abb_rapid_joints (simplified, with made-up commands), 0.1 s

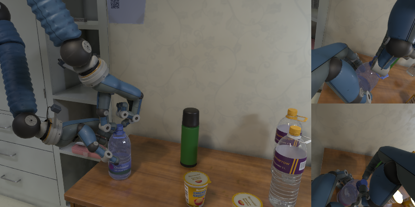R joints 138 -23 -6 120 -12 18 42, 653 -225 189, 0 0 -100, 98 -21 0, 8, tips 29 50 175, 32 97 178, 11 72 102, -19 68 90. L joints 94 -9 41 100 12 69 23, 650 -215 95, 37 -73 -57, -89 -46 0, 72, tips 26 -26 198, 37 -124 200, 7 -124 200, -22 -118 194. Torso joints 204. Camera 74 -879 583, 72 61 -33, 65 -76 1
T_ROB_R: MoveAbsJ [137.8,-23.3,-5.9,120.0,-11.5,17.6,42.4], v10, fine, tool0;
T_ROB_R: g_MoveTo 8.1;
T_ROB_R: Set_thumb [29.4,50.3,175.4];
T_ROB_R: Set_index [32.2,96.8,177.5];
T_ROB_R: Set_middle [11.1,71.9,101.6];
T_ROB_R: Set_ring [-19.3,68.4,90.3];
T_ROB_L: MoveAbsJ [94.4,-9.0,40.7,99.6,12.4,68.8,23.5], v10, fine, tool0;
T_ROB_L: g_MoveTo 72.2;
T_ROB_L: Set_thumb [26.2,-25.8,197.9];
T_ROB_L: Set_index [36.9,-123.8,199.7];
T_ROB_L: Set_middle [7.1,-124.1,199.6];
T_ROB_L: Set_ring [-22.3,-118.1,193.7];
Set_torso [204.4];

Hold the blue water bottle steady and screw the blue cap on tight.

T_ROB_R: MoveAbsJ [137.7,-25.4,-4.8,119.4,3.1,14.4,35.5], v100, fine, tool0;
T_ROB_R: g_MoveTo 0.0;
T_ROB_R: Set_thumb [30.7,56.5,174.1];
T_ROB_R: Set_index [33.0,90.9,175.6];
T_ROB_R: Set_ring [-18.8,68.1,90.6];
T_ROB_L: MoveAbsJ [94.4,-9.0,40.7,99.5,12.4,68.8,23.6], v10, fine, tool0;
T_ROB_L: g_MoveTo 57.3;
T_ROB_L: Set_thumb [26.5,-35.1,197.0];
T_ROB_L: Set_index [36.7,-119.7,198.7];
T_ROB_L: Set_middle [7.3,-119.4,199.4];
T_ROB_L: Set_ring [-22.4,-118.5,193.7];
